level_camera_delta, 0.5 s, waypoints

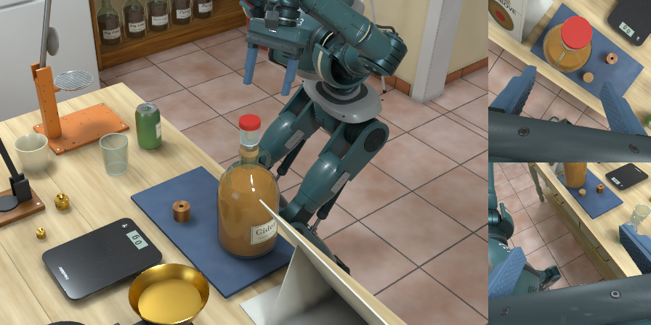R -33 592 1755, 11 57 -81, -96 -14 -23, 110. L 55 671 1158, -19 93 -33, -87 0 50, 75. Base. Camera 1054, 1 60 80, 100 -1 0

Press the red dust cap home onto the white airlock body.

done
